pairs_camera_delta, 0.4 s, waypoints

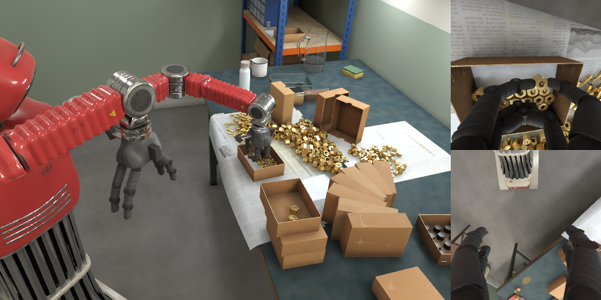R -176 89 854, 0 82 58, 54 -48 69, 126, tips 18 -74 147, 18 74 147, -18 74 147, -18 -74 147. L 118 30 1419, 0 72 70, -32 -66 68, 17, tips 18 39 141, 18 7 134, -18 10 125, -18 -19 97. Camera 871, 0 -82 -58

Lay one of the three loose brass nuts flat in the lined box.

R: position x=+0 y=+0 z=+0 rotation rx=-0.1 ry=+0.0 rz=+0.0 | L: position x=+0 y=+13 z=+9 rotation rx=-0.1 ry=+0.1 rz=-0.1 grip=-14 thumb thumb_x=+0 thumb_y=-4 thumb_z=-1 index index_x=+0 index_y=+5 index_z=-4 middle middle_x=+0 middle_y=+8 middle_z=-7 ring ring_x=+0 ring_y=-2 ring_z=+1
